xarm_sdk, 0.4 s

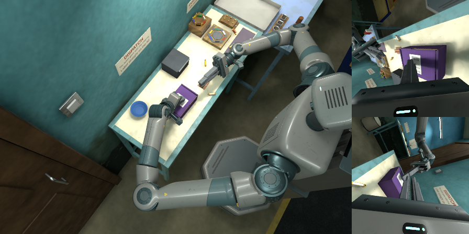R 504 -92 993, 24 97 -9, 44 -3 90, 7. L 549 15 939, -4 -70 -71, 5 71 -71, 0. Base. Camera 312 482 2083, 17 -30 -94, -84 -54 2
right.set_servo_cartesian([503.8, -92.2, 992.8, 95.6, -25.5, 163.8])
right.set_gripper_position(44)
left.set_servo_cartesian([549.3, 15.5, 938.9, -135.1, 0.3, 176.2])
left.set_gripper_position(0)
base.move(0.0, 0.0, 0.0)

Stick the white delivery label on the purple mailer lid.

right.set_servo_cartesian([503.8, -92.0, 992.8, 95.5, -25.5, 163.7])
right.set_gripper_position(55)
left.set_servo_cartesian([537.0, 17.0, 927.3, -135.1, 0.3, 176.2])
base.move(0.1, 0.0, 0.0)
